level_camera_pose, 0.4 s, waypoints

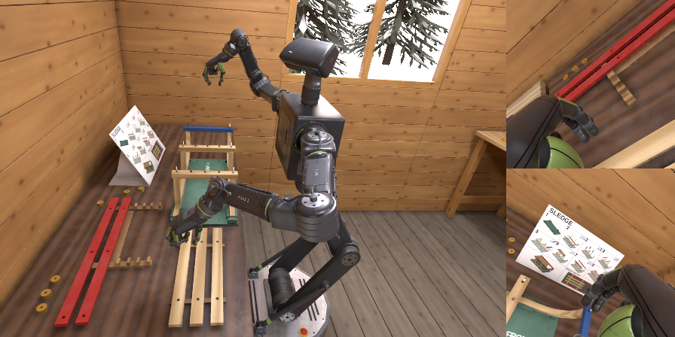R -153 353 1440, 1 100 0, -100 1 8, 34, tips 15 22 125, 24 71 126, 6 72 126, -10 40 66, -22 39 60. L -159 670 720, 0 100 -1, 99 0 13, 39, tips 15 -20 125, 24 -74 125, 6 -74 125, -10 -40 66, -21 -39 59. Base. Camera 831, 4 48 87, 100 -7 0
R462588610501600500400501508034t500500500i500500500m500500500r500500500l500500500 L460668430500600499599500513039t500500500i500500500m500500500r500500500l500500500 B500500500

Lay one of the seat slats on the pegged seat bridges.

R462588610500600500400500508035l500500499 L455692435499600499600501510039r500500499
